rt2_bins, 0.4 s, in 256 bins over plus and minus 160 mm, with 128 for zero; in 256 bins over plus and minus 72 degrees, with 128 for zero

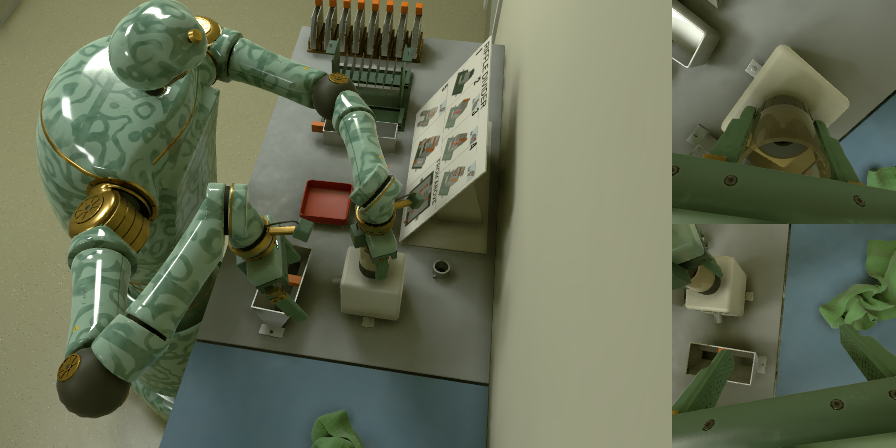R 421 -267 291, 40 6 -91, 30 -95 7, 110. L 532 -89 136, 2 1 -100, 44 -90 0, 57. Base. Camera 616 -855 1238, -13 60 -79, 98 18 -2

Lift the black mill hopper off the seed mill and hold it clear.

0 128 128 128 128 128 128 0 128 128 128 126 128 219 137 128 128 128
